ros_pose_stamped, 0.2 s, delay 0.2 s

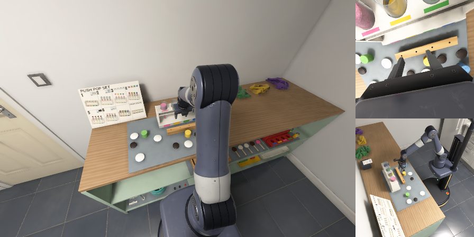R 573 -57 169, 27 1 -96, 1 -100 -1, 59. Base. Head -17 46. Camera 19 130 743, 67 -20 -72, -28 -96 0
pose: {position: {x: 0.5726, y: -0.0568, z: 0.1690}, orientation: {x: -0.991, y: -0.006, z: -0.136, w: 0.004}}
gripper: {position: 0.0593}
base: {forward: 0.0000, left: 0.0000, turn_left: 0.000}
head: {pan: -0.289, tilt: 0.797}

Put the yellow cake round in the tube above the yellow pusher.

pose: {position: {x: 0.5228, y: -0.0916, z: 0.1037}, orientation: {x: -0.991, y: -0.006, z: -0.134, w: 0.003}}
base: {forward: 0.0000, left: -0.0001, turn_left: 0.000}
